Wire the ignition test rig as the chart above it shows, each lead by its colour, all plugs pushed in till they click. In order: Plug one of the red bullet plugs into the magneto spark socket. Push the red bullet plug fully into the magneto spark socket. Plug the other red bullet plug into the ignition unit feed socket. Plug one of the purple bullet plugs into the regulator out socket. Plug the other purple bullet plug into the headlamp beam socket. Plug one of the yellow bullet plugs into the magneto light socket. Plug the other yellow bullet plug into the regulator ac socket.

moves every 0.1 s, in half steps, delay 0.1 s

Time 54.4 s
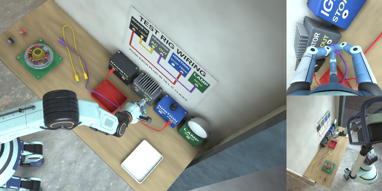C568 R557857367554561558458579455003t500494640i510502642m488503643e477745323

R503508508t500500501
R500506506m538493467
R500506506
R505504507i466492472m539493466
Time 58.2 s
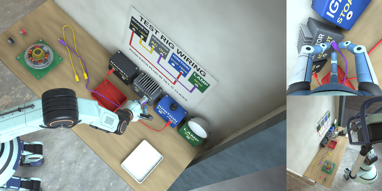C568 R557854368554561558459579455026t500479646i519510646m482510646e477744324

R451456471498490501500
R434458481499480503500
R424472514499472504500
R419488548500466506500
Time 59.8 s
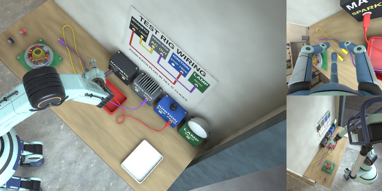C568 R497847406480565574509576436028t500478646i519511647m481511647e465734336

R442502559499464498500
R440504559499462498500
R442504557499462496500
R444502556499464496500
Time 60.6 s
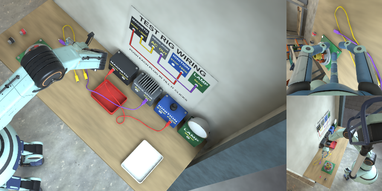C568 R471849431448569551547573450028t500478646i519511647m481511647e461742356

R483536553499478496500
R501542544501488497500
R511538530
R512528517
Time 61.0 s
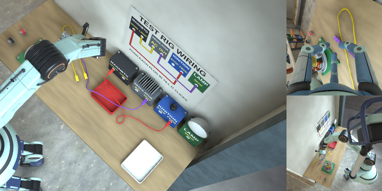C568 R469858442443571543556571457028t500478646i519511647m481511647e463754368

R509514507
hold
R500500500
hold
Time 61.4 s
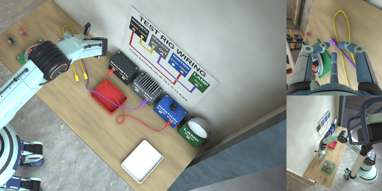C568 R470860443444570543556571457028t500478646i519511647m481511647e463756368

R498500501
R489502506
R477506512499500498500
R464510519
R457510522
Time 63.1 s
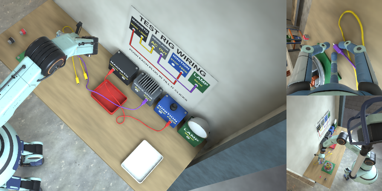C568 R462866447445571544556570456028t500478646i519510647m481511647e461757372

R506500500
hold
Ri500501500
hold
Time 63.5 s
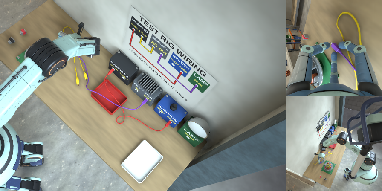C568 R463866446445571544556570456028t500478646i519511646m481511647e461758372

R500502500
R500504500i500502500
R500506500
R500500500m500501500
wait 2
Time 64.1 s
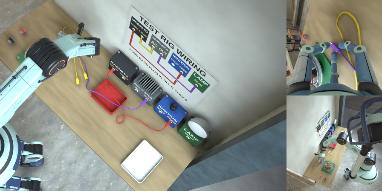C568 R463866446445571544556570456027t500478646i519511646m481510647e461758372

Ri501502501
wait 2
R499504498t500503500i498500501m502499500
R499506498501500502500t500505498i494497497m507496497
R499508498t500515493i482490490m519490490
R500508500t500524487i470484480m529484480
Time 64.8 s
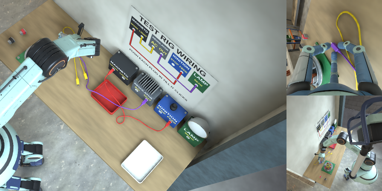C568 R463866446444571544556571457019t500482645i516508645m485508645e461758372

Rt500524485i469484475m530483475
Rt500514492i473488480m527488480
hold
Rt500514491i471488478m528488478
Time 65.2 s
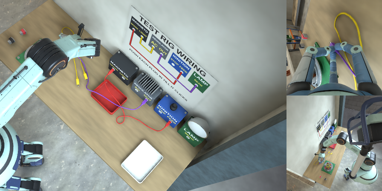C568 R463867446444570544555571457003t500494640i512502642m489502642e462759372

Ri471488477m529488477
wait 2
R497488497
R494470494
R493450487500504500500
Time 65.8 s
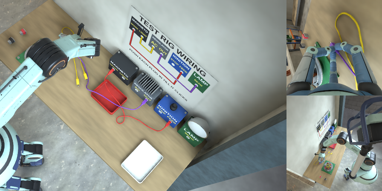C568 R462865446444570544555571457003t500495640i512502642m489502643e461758372

R496434478500506500500
R501418468500510500500
R508412457502514499500
R519410446502516499500
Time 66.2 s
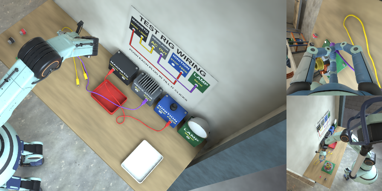C568 R462850440448570548553571453003t500495640i512502642m489502643e458746365

R528416441502518499500
R537422438502522499500
R543424436501524497500
R545426435503524497500
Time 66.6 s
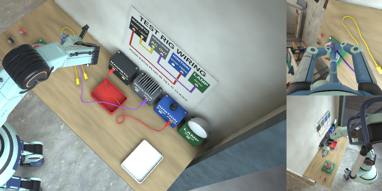C568 R469832427457570557546571447003t500495640i512502642m489502643e452729349

R547430435502524495500
R547432435502524495500
R549432434504526494500
R550436431504526492500
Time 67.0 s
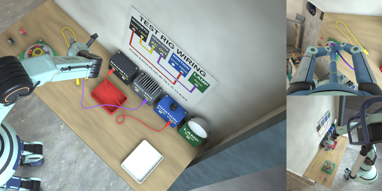C568 R480816413472570566538571441003t500495640i512502642m489502643e444718334

R552440431504528492500
R557446429502530495500
R561454427502530495500
R565462426502532495500
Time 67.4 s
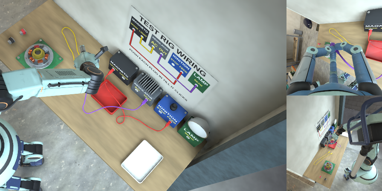C568 R493803397491568572527572436003t500495640i512502642m489502643e434712323

R568470427501532497500
R571480426500534500500
R574488427500532500500
R576498426501532502500
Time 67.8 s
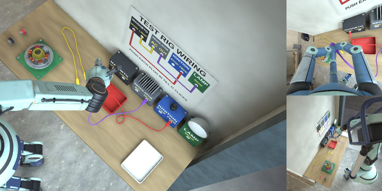C568 R508797381510567573512572432003t500495640i512502642m489502643e430710317

R576506428501532504500
R578510428501530504500
R578514428501530504500
R579516430501528504500
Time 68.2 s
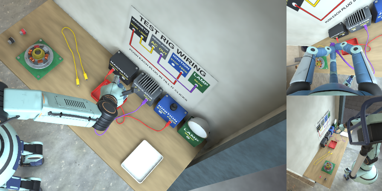C568 R525798365524567570494573432003t500495640i512502642m489502643e434712315

R580520431502526506500
R578528434504526505500
R577534437503524503500
R578538438503522503500
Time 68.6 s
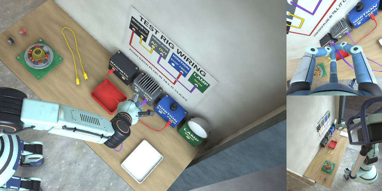C568 R543803349535566566478574437003t500495640i512502642m489502643e445716312

R577544443504520505500i470488476m529488476
R577552447504518505500
R577558449503516503500
R573562455503514501500
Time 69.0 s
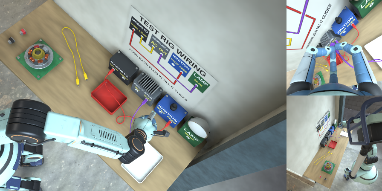C568 R560813336541566563467575443003t500495640i512502642m489502642e459725308

R570566458504514501500
R571570460504512501500
R569574463504510501500
R569576463504510499500
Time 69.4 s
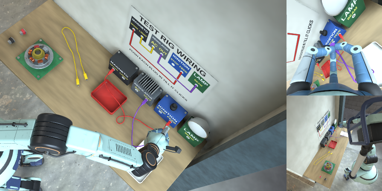C568 R578830326546565561460576449003t500495640i512502642m489502642e476743302

R568574465503510497500
R560566472503510497500
R554562479503508497500
R547552490501506496500
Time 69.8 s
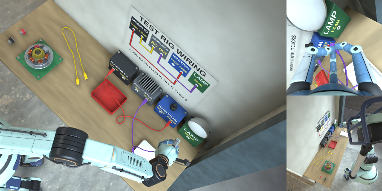C568 R590843319550563559458578453003t500495640i512502642m489502642e484757298

R542546500501504496500
R538542510
R534538518499502498500
R528530520499502498500
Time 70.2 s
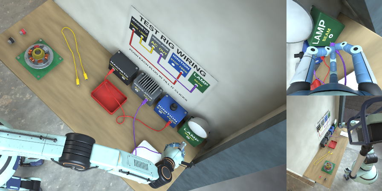C568 R599853319552562559458579455003t500495640i512502642m489502642e490772297

R521520518
R510510511
R503504503
R500500500
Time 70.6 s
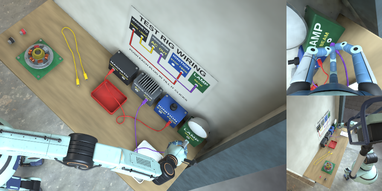C568 R603857322553562558458579455003t500495640i512502642m489502642e493780299

hold
hold
R506498504
R509496507
R505502509
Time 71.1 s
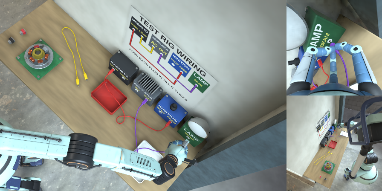C568 R604856323553561558458579455003t500495640i512502642m489502642e493780299

R501508508
R501508508
R503506508
R505502509
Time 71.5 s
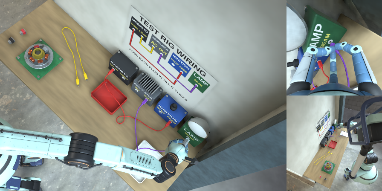C568 R604858325553562558458579455003t500495640i512502642m489502642e493782300

R507500508
R506500506
hold
hold
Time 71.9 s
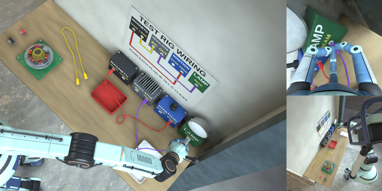C568 R605858325553562558458579455002t500495639i512502643m489502642e493783301

hold
R507500508
R513498512
R514498514t500511493i469488476m530488476
R514500514
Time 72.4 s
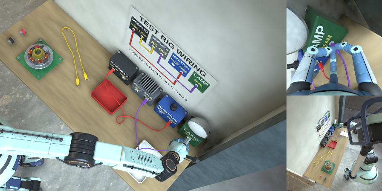C568 R606857326553562558458579455002t500496639i512503642m489503643e494784301

Ri469488475m531488475
R510502511
hold
hold
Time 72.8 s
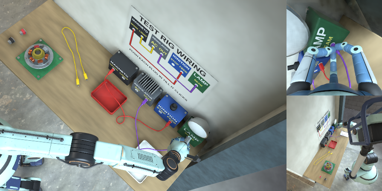C568 R606857327553562558458579455002t500497639i511503643m489503643e494785302

R501500502
R497500497t500509494
R497500497
Rt500510493m531489475
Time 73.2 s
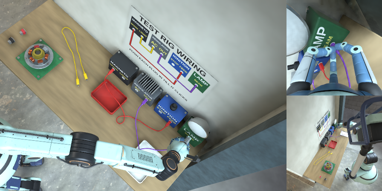C568 R606857327553562558458579455002t500496639i512503643m489502643e494784302

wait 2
Rt500505496i483494489m517494489
Rt500501500i499500500m501500500
Rt500498500i502501500m498501500
R499498498t500496500i503502500m497502500
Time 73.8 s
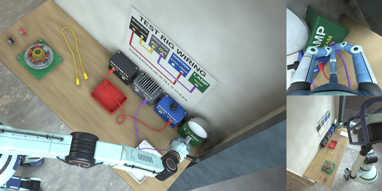C568 R606857326553562558458579455004t500495640i512503643m488502643e494784301

Rt500496500m498502499
Ri502501500m498501500
Ri501500500
Rt500496502i501502501m498502501
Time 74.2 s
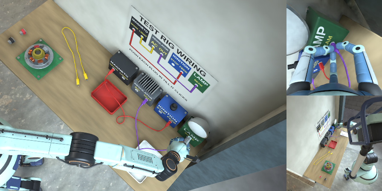C568 R606857326553562558458579455011t500491640i515505643m485504643e494784301

R496494495t500491504i503504502m497505502
R490484489t500490505i503505503m496506503
R483474481503506501500t500491504i503504502
R474466473505516507500i502503502m498503502
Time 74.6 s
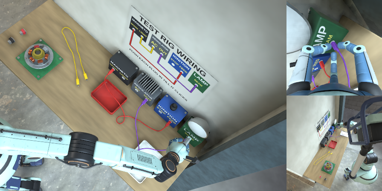C568 R604855324554561558458579455023t500482645i518509645m482509645e493781301

R471466472504524511500i501502501
R475472477505530513500t500499501
R478478480507532513500
R478480485507532513500
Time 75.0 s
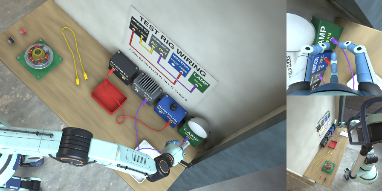C568 R599848319560563549445577468028t500478646i519511647m480511647e488766300

R472482493505534513500
R466486506505534513500
R462490518505534513500
R454492527503534516500
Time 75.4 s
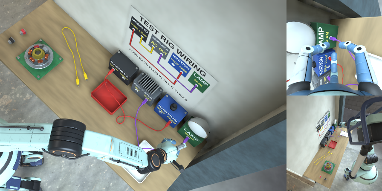C568 R592845318565567537432572488029t500478647i519511647m480511647e483753304

R446496538503532516500
R441498549503532514500
R433502558501532515500
R428504566499532515500
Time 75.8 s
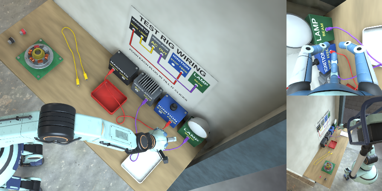C568 R578844328564574520424564511029t500478647i519511647m480511647e474739314

R424504572499534515500
R420504575498534513500
R418508574496530512500
R416510574493530511500
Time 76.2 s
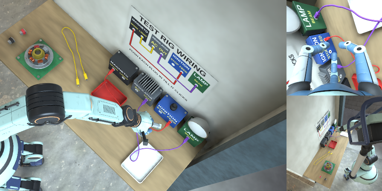C568 R564844341561579506423558527029t500478647i519511647m480511647e467733323

R418508574493530509500
R420506575493528509500
R420506575492528507500
R421506577491528505500
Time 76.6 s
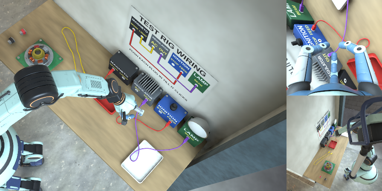C568 R546846356555582488427555541029t500478647i519511647m480511647e460730335

R421506577491526505500
R423506576491526503500
R425506575490528501500
R425506575488528502500
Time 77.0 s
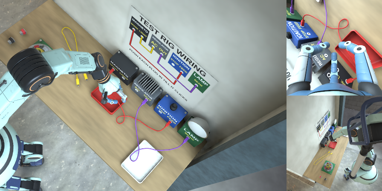C568 R529846372550582472436557552029t500478647i519511647m480511647e455731347

R424506574487526500500
R422506574489528498500
R423506576490530497500
R422506574489530498500
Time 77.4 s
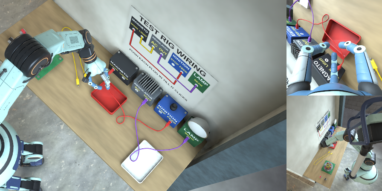C568 R511847387543578454449562559029t500478647i519511647m480511647e451737362

R425506571489530498500
R425508571490530497500
R432512566492528496500
R443516554495526498500
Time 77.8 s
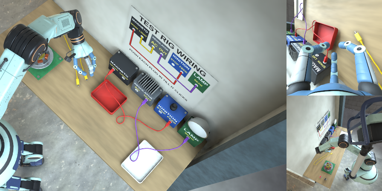C568 R494848403533573440464568564029t500478647i519511647m480511647e445747377

R455528541495520498500
R467544533496516499500
R481546519498510501500
R494538506
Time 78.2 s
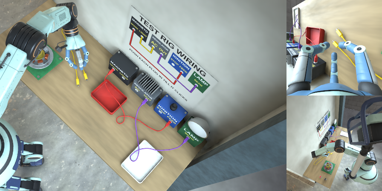C568 R485856411524570433475571565029t500478647i519511647m480511647e443760387

R498524501502500499500
R500510500
hold
hold
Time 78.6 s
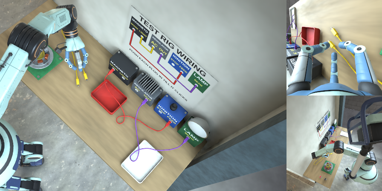C568 R484860412524570433475571566029t500478647i519511647m480511647e443764389

hold
R509502495
R517506488
R525510481500502500500
R531512479
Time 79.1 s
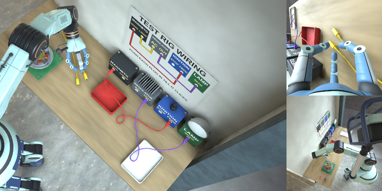C568 R486860410524570433475571566029t500478647i519511647m480511647e444764388

R527516480
R516518486
R509518490502500499500
R504516494
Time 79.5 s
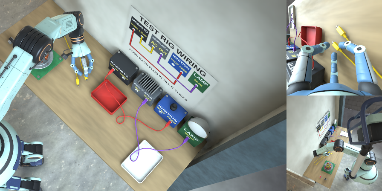C568 R491864406524570433476571566029t500478647i519511647m480511647e448765387

R501510497
hold
Rm500501500
R500502500
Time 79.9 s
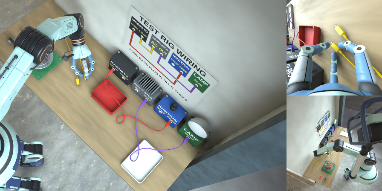C568 R492866406524571434476570567027t500478647i519510646m481510646e448766387

Rt500501500m501501500
R500504500t500506497i493497497m508497497
R500506500t500513494i484492492m517492492
R500506500t500521489i475487484m525487484
R498504501t500524486i470484477m529484477
Rt500517490
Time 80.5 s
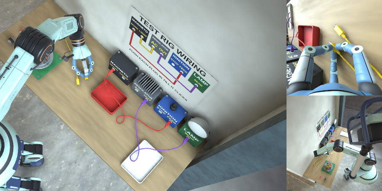C568 R492867406524571434476570567006t500491641i512503642m488504642e448767387

R500502500t500514491
Rm528488478
hold
hold
R500488500
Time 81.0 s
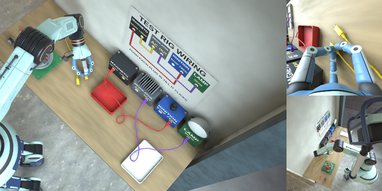C568 R492867406524571433476571567004t500494640i512502642m489503642e448767387

R500472500501498502500
R501454497506488506500i472488477
R504444494513480512500
R506446492515476514500
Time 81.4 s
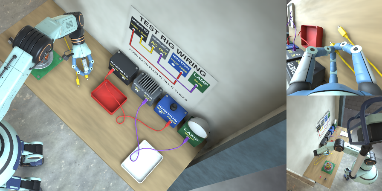C568 R492861406525573436472569567003t500494640i512502642m489502642e447761385

R507456491518472515500
R509468490516470516500
R511476490515470514500
R511480490515470514500i471489477
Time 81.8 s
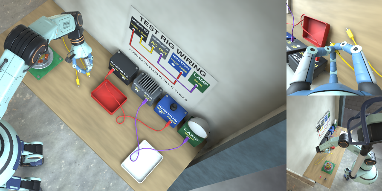C568 R494852404528583451451556567003t500494639i512502642m489502642e446745375

R512484487515470512500
R514490486514468510500
R515492488514468510500
R516492486513468508500
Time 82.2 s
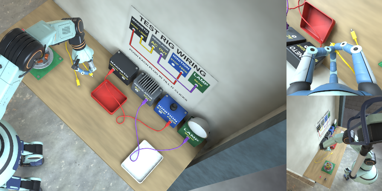C568 R497849402530590468431544558003t500494639i512502642m489502642e445735365

R516494486515466507500
R516496486515466505500
R516498486514466504500
R516498486513466502500
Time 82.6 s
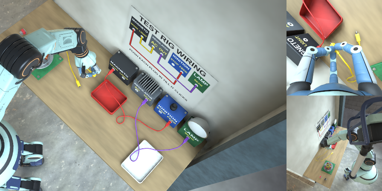C568 R500848399531594486416534543003t500494639i512502642m489502642e445729356

R518498485515466499500
R517500483514466497500
R517500483513466495500
R518500485513466493500
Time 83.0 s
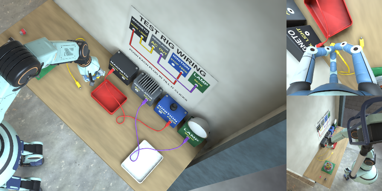C568 R504848397532595504408531523003t500494639i512502642m489502642e446725349

R520502484512468492500
R519502483511468490500t500512492
R517502483511468490500
R519502483512466487500
